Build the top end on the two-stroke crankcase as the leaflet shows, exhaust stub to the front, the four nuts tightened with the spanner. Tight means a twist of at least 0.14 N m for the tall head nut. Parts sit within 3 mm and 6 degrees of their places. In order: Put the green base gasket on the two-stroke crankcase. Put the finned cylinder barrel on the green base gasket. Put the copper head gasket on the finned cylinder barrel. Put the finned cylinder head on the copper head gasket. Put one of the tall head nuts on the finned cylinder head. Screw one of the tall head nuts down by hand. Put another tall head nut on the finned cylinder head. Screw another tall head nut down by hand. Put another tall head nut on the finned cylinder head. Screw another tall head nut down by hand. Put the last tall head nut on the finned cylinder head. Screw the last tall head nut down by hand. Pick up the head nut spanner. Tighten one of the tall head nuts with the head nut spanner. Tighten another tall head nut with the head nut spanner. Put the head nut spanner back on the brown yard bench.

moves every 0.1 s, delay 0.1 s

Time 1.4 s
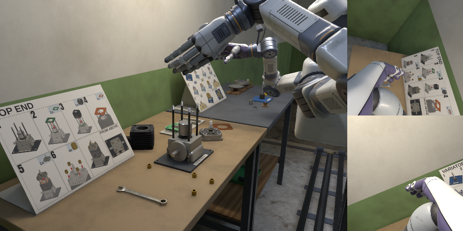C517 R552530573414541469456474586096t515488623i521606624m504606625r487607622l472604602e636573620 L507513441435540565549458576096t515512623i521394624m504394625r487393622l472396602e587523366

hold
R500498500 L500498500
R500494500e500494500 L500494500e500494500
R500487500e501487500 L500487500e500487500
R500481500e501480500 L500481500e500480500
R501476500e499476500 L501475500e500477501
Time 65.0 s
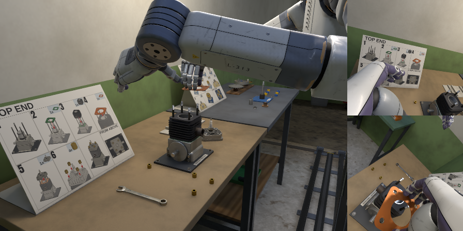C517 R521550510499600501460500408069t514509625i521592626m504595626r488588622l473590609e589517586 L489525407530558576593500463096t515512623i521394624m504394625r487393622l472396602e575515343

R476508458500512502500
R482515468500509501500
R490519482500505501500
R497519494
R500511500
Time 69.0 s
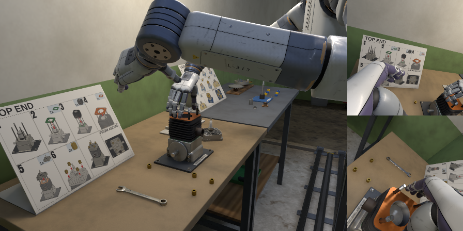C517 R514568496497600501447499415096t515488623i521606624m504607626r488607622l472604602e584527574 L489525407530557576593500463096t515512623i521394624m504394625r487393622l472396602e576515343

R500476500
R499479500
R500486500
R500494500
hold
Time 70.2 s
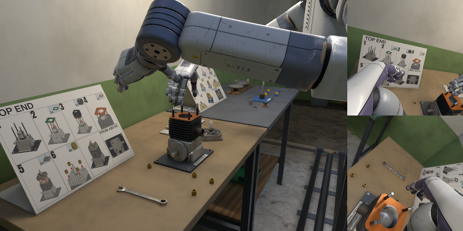C517 R513558496497600501447499415096t516477618i521614621m504614621r487612619l472607601e582524575 L489525407530557576593500463096t515512623i521394624m504394625r487393622l472396602e576515343

Rt503489490r500514489l498516485
Rt499495495i500507493r500509492
Rt498498498i500502497m500502498r500504496l499506493
hold
R501500501499501500500t499500499l500501499
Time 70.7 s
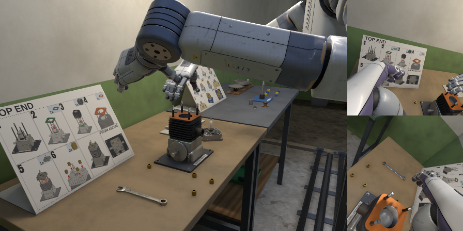C517 R513558496497600501447499415096t515464607i521629607m504630609r487630605l469625584e582524575 L489525407530557576593500463096t515512623i521394624m504394625r487393622l472396602e576515343

R502498504497503498500
R504495510493508496500
R507490518488513494500
R512486527484518492500e534511519
R514482535480522490500e543512521
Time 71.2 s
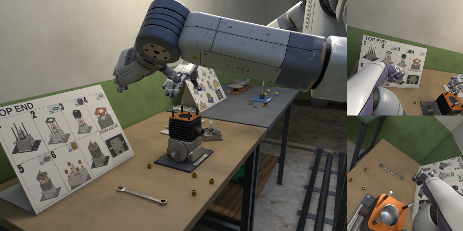C517 R516556500502599489437493423096t515464606i521630607m504630608r487631605l469625583e590526580 L489526407530557576593500463096t515512623i521394624m504394625r487393622l472396602e576515343

R518479542479525488500e550511523
R519475547479526488500e552505524
R522473549480526489500e554500523
R523472547482523490500e553494521
R523472541485520491500e547490518
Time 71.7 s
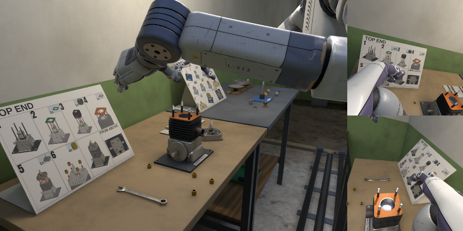C517 R526543521506588453409486462096t515464606i521630607m504630608r487631605l469625583e617528592 L489525407530557576593500463096t515512623i521394624m504394625r487393622l472396602e576515343

R521473534488517493500e540488515
R518478526491513494500e532488512
R513483518494509496500e523489509
R507490510497505497500e513493505
R503496504
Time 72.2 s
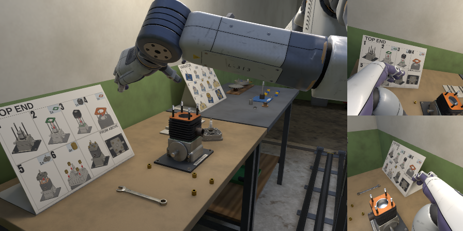C517 R535531534501578438401491487096t515464606i521630607m504630608r487631605l469625583e632522597 L489525407530557576593500463096t515512623i521394624m504394625r487393622l472396602e576515343

hold
R500500500500500500500
hold
R500500500
R501506501t500507507i500490509m500489509r500489509l502491510
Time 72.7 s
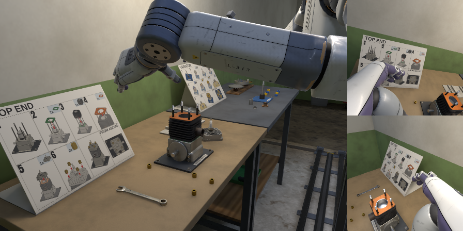C517 R535531534501578437401492488096t515464606i521630607m504630608r487631605l469625583e632522597 L489525407530557576593500463096t515512623i521394624m504394625r487393622l472396602e576515343

R502518503t500512510i500488510m500488510r500488510l503490511
R503531506i500487510m500488510r500488509l502489511
R504543508t500509506m500495504r500495504l501495504
R506551510t500503503i500498501m500499500r500497502l500497502
R506555511t500501500i500495502m500498500
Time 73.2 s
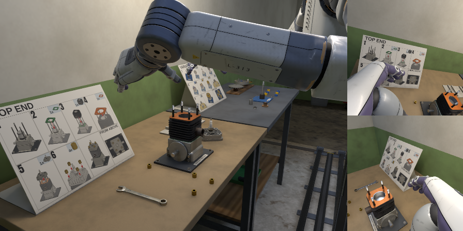C517 R537547537501578437401492488096t515477617i521616618m504617619r488617615l472613596e638525595 L489525407530557576593500463096t515512623i521394624m504394625r487393622l472396602e576515343

R506555511t500497497i500499500m500498501
R506556510t500499499
R506555510t500503502m500501500
R506555511t500509504i500496502m500498500
R506553511t500499500i500501500m500500501
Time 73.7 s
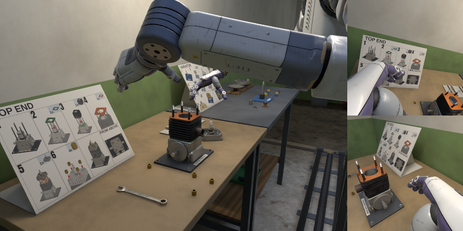C517 R540575543501578437401492488096t515479618i521614619m504616619r488617616l472612596e644533588 L489525407530557576593500463096t515512623i521394624m504394625r487393622l472396602e576515343

R506551510t500501500i500502499m499500500
R505545508t500498499i500503499m500501500
R504538507
R503526505
R502513503t500499500
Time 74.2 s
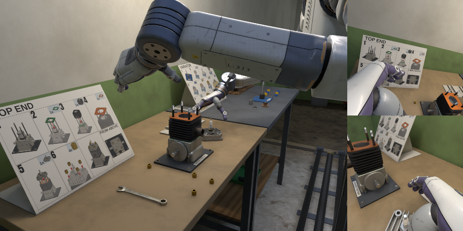C517 R542596547501577437401492488096t515479618i521615619m504616620r487617616l472612596e644540581 L489525407530557576593500463096t515512623i521394624m504394625r487393622l472396602e576515343

hold
hold
hold
R499510500
R499520500
R499526499
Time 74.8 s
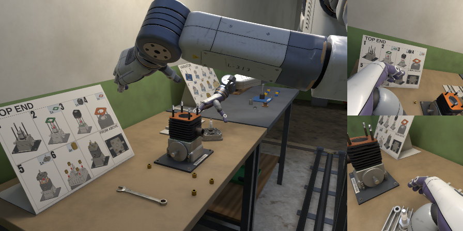C517 R543599547501578437401492488096t515478618i521615619m504616620r487617616l472612596e643542579 L489525407530557576593500463096t515512623i521394624m504394625r487393622l472396602e576515343

R499525499
R500522500
R500518500
R500510500
hold
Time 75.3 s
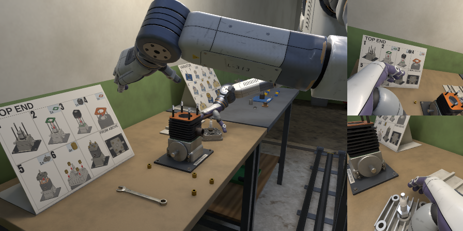C517 R542610547501578437401492488096t515478618i521615619m504616620r487617616l472612596e641547574 L489525407530557576593500463096t515512623i521394624m504394625r487393622l472396602e576515343

hold
hold
Rt500505502i500494503m500495503r500495503l500494505
hold
Rt500504502i500495503m500495503r500495503
Ri500496503m500495503r500495503l500495504
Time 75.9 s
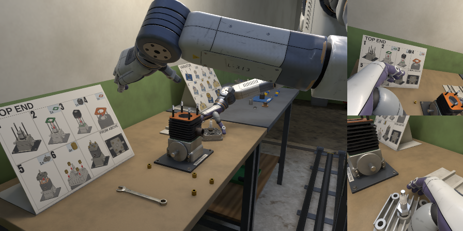C517 R542610547501578437401492488096t515483620i521610622m504611623r488612619l472607601e641547574 L489525407530557576593500463096t515512623i521394624m504394625r487393622l472396602e576515343

Rm500495503r500495503l500495503
Rt500503502i500494503m500495502r500495502
Rt500503502i500494502m500494500r500495501l500496502
Rt500504502i500495502m500495500r500495500l500495502
Rt500504502i500497501m500495500r500495500l500495502
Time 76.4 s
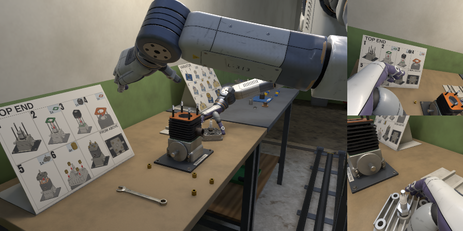C517 R542610547501578437401492488096t515486622i521603625m504603625r488604622l473597606e641547574 L489525407530557576593500463096t515512623i521394624m504394625r487393622l472396602e576515343

Rt500504501i500494500m500494500r500495500l500495502
Rt500499500i500495500r500495500l500499501
Rm500495500r500495500
Ri500496500m500495500r500495500l499500500
Ri500495500m500495500r500495500l499501500
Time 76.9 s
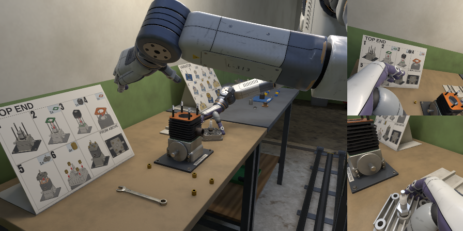C517 R542610547501578437401492488096t515485622i521596625m504595625r488596622l473593608e641547575 L489525407530557576593500463096t515512623i521394624m504394625r487393622l472396602e576515343

Ri500498500m500495500r500495500
Rt500510503i500498500m500499500r500495500l500498501
Rt500525505i500491501m500496500r500497500l500499501
Rt501539505i500482501m500492500r500495500l500498501
Rt500541504i499480501m500490500r500494500l500497501
Rt497541502i499476499m500485498r500492501l500496501
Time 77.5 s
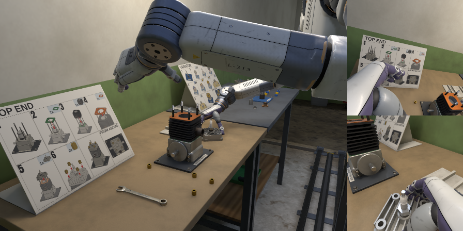C517 R543610547501578437401492488086t518491624i521593626m504592625r487594621l473593608e641546575 L490525407530557576593500463096t515512623i521394624m504394625r487393622l472396602e576515343

Rt496540502m500485498l500497501
Ri500483499r501491501l500494502
Rt495540502r501492500l500493502
R500500501
R500491500t494541502m501487499r501493500l500495501
R499479499
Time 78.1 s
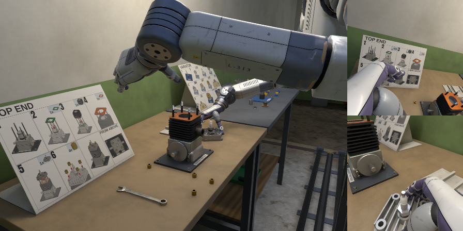C517 R542610547501578437401492488083t517491624i520588626m504591625r487593622l473591609e641546575 L489526407530557576593500463096t515512623i521394624m504394625r487393622l472396602e576515343

R496463496
R494452492
R493446488t500539502m501486498l499497501
R492443486
R490443485e495481520
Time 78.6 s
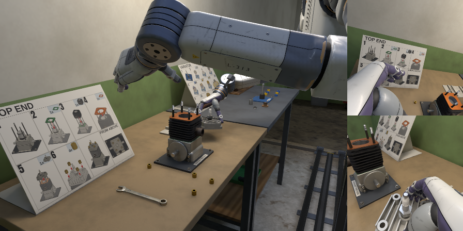C517 R540590543501578437401492488083t513492624i520588626m504591626r488594622l473589609e643538583 L489525407530557576593500463096t515512623i521394624m504394625r487393622l472396602e576515343

R491444485t501539502l498497501
R491444485
R491444485500500500500
R491446484500501500500t502539502
R489447481500502500500
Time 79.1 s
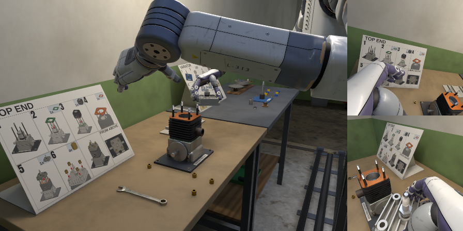C517 R535562536501578438401492488083t513492624i520588626m504591626r488593622l472588609e638531591 L489525408530557576593500463096t515512623i521394624m504394625r487393622l472396602e576515343

R485458474500507500500
R481470466500513500500
R480485461499517500500
R479493460499519500500
R479498460500520500500
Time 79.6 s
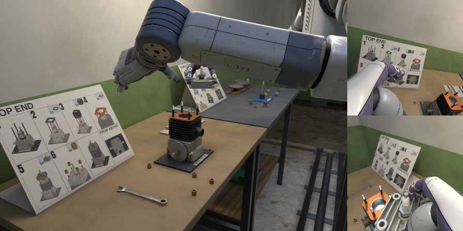C517 R526547521490578438401492507083t515492624i520588626m504591626r488593622l472588609e625539583 L489526408530558576593500463096t515512623i521394624m504394625r487393622l472396602e576515343

R479498460500520501500
R479499460500520501500
R480501461500519500500
R482505465500517500500t500538502r499492500l498499500
R485511472500514500500
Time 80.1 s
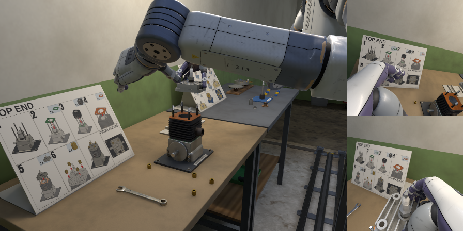C517 R515547502469578445408492539083t515492624i520588626m504591626r488593622l472588609e612554557 L489526407530558576593500463096t515512623i521394624m504394625r487393622l472396602e576515343

R491517483500509500500
R497519492500504500500
R500512499
R501504501
hold
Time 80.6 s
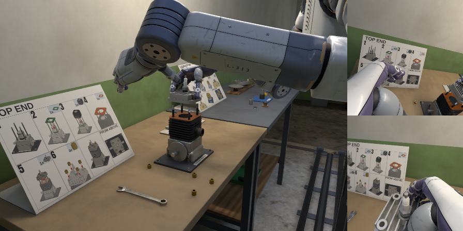C517 R511554495463578449413492549083t515492624i520588626m504591626r488593622l472588609e612557549 L489525407530558576593500463096t515512623i521394624m504394625r487393622l472396602e576515343

hold
Rt499537502i502483499
R501500499
R501502499501500499500
R501504498
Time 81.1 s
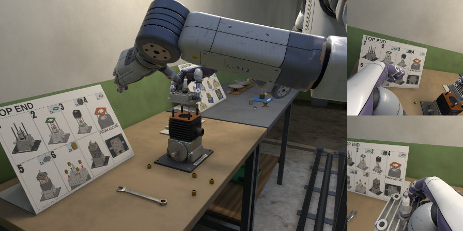C517 R511554495463578449413492549083t514492624i520588626m504591626r488593622l472588609e612558549 L489526407530557576593500463096t515512623i521394624m504394625r487393622l472396602e576515343

R501504498501500499500
R501504498
R501504500
R501504500
R501504501
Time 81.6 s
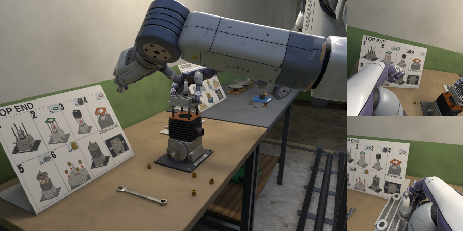C517 R511557495464579450413492549083t514492624i520588626m504591625r488593622l472588609e613558549 L489526407530557576593500463096t515512623i521394624m504394625r487393622l472396602e576515343

R501505500
R500498500t500536503r498492501
hold
hold
hold
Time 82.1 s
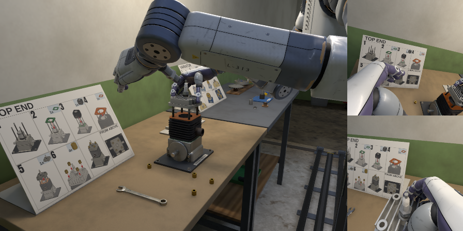C517 R511557495465579450413492549083t514491624i520588626m504591625r487593622l472588609e613558548 L489526408530557576593500463096t515512623i521394624m504394625r487393622l472396602e576515343

Rm501487499r499493500l499499500
hold
R501497499
R501493499t501536503l499500500
R500491500
R500493501
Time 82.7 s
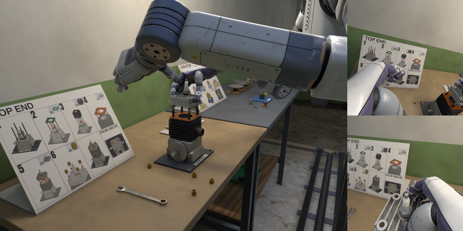C517 R511555495464579450413492549083t514491624i520588626m504591626r487594622l471588609e612558548 L489526407530557576593500463096t515512623i521394624m504394625r487393622l472396602e576515343

hold
hold
hold
R500500499501500499500
R500500499502501498500
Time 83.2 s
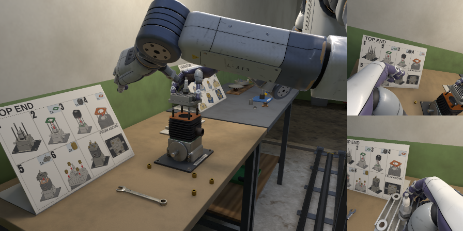C517 R511555495465579450413492549083t514491624i520588626m504591626r487594622l471588609e612558548 L489525407530557576593500463096t515512623i521394624m504394625r487393622l472396602e576515343

R500500499503501497500
R500501499503501497500
R500502499
R500503500501500499500t501535503l500501500
R501504500
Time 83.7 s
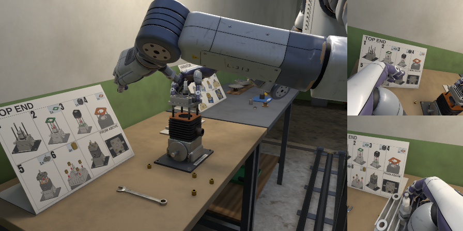C517 R511556494467582453414494550083t514491624i520588626m504591626r487594622l471588609e610558547 L489526407530557576593500463096t515512623i521394624m504394625r487393622l472396602e576515343

R501504500
R501504500t501534503l500498501
R500505500
hold
hold
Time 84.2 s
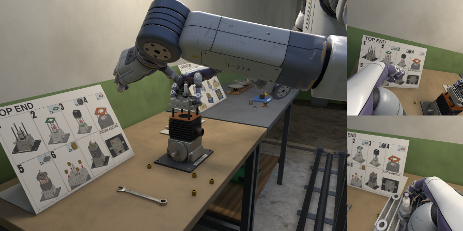C517 R511559495467582454413494550083t514491624i521588626m504591626r486594622l472588609e611558547 L489525408530558576593500463096t515512623i521394624m504394625r487393622l472396602e576515343

hold
R500505499
R500511499
R500517499
R500517498
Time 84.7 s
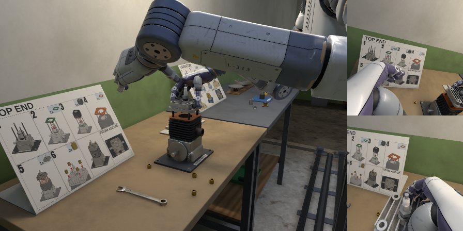C517 R511563495467582453413494550083t514491624i520588626m504591626r486594622l472588609e613558547 L489525408530558576593500463096t515512623i521394624m504394625r487393622l472396602e576515343

R500515498
R501512498
R501507498i501484500r501492501l499500500
hold
hold
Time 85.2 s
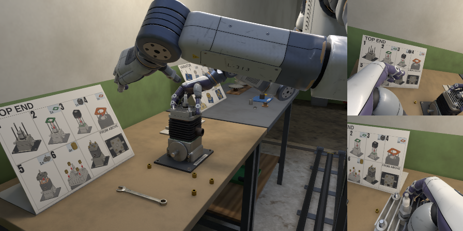C517 R511568495467582454414494550083t514491624i520588626m504591626r487594622l472589609e615559546 L489525408530558576593500463096t515512623i521394624m504394625r487393622l472396602e576515343

Lm500501500
Rt502534503i501483499m500487498r500493500l500499500 Li498500500m500515500r500508501l500502501
Li496500500m500547485r500538496l502520507
Li495500500m501555465r502563471l505552498
Lm502542453r502554450l507562471
Li498500500m502518464r502527451l505542452
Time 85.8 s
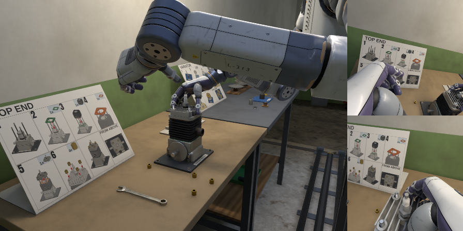C517 R511568495467582454414493550083t514491624i520588626m504591626r487594622l472588609e615559546 L489525408530558576593500463073t515512623i516395624m505451592r489455595l477448600e576515343

Lr501505473l502513461
Ll500500484
Lr501500498l501500498
R500499500500500500500 Lr500500498l501500498
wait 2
Ll500500499
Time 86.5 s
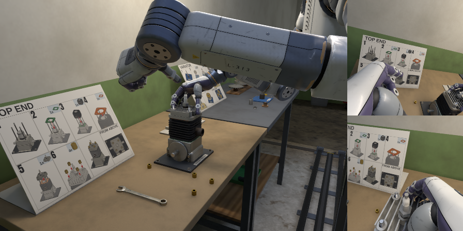C517 R511568495467582454414493550083t514491624i520588626m504591626r487594622l472588609e616559547 L489526407530557576593500463071t515512623i516394624m506457575r490460566l479461560e576515343

hold
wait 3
R500500499t502524504i500488500m500491499r500495500 L504511504497502502500t500493502i500506502
R500501498t501507502i500497500m500497500r500499500 L508523508493505505500t500488501i500511501
R500500498t500499500i500501500m500501500r500501500 L513535513490507508500t500489501i500512501
Rt500497499i500504500m500504500r500504500l501501500 L515541515488508510500t500489500i500511500
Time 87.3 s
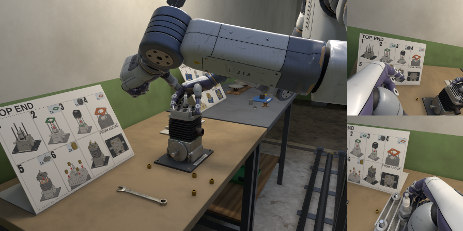C517 R511568495467582454414493550085t514490623i520588626m504592626r487595622l472588609e616559546 L492533410530565570591503458055t515502625i516406626m506457575r490460566l479461560e577517343

Rt500496498i500507500m500507500r500506500l501503499 L517546517487509510500t500490500i500512500
R500499499t501486493i501528493m500520496r500519495l499523488 L516547516486509510500t500488500i500512500
R499490499t498486492i502532490m500521494r500516495l498525485 L516547517486509510500t500488500i500511500
R499479501t501494496i502525490r500512496l500518489 L516547517486510511500t500490500i500512500e506507502
R502469507498498500500t501502501i501504498m500505498l501505496 L517547518486510511500t500490500i500512500
